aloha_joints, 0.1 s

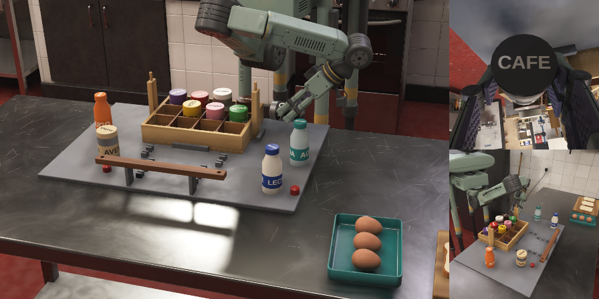R joints -1 122 -89 125 -50 115 30, 415 192 955, 20 -66 -73, 98 12 15, 51. Torso joints 613. Base. Camera 1924 971 1738, -74 -49 -47, -54 84 -3
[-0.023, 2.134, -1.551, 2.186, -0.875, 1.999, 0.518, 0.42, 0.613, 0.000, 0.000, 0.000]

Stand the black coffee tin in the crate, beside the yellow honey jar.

[-0.016, 2.132, -1.530, 2.191, -0.896, 2.005, 0.597, 0.34, 0.613, 0.000, 0.000, 0.000]
